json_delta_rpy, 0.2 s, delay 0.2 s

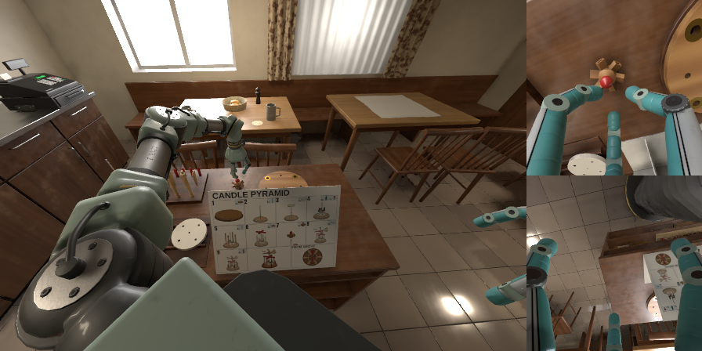R 403 -205 391, 0 0 -100, 0 100 0, 142, tips 0 -82 147, 71 41 147, -71 41 147. L 531 525 106, -1 0 -100, 77 -64 0, 34, tips 0 25 147, 22 -13 147, -22 -13 147. Base. Head 37 42. Camera 94 51 668, 59 44 -68, 60 -80 0

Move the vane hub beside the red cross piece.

{"left": {"position": {"x": -0.4, "y": 2.2, "z": -4.4}, "rotation": {"roll": 0.0, "pitch": -0.1, "yaw": 0.4}}}
